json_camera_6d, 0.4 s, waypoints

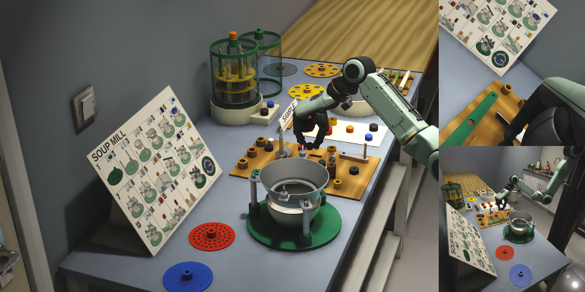R 253 -10 1935, 3 86 51, -94 -14 30, 6, tips 19 36 149, 22 69 150, 8 54 78, -13 51 69. Base. Camera 1059, -6 -87 -49
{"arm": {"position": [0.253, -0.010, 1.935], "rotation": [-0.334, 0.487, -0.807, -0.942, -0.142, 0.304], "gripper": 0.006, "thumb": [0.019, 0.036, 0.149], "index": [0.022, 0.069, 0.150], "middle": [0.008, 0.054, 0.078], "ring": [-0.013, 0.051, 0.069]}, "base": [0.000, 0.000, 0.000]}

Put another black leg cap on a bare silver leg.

{"arm": {"position": [0.189, -0.013, 1.872], "rotation": [0.099, 0.488, -0.867, -0.995, 0.069, -0.075], "gripper": 0.000, "thumb": [0.020, 0.043, 0.147], "index": [0.022, 0.063, 0.148], "middle": [0.008, 0.054, 0.078], "ring": [-0.013, 0.051, 0.069]}, "base": [0.000, 0.000, 0.000]}
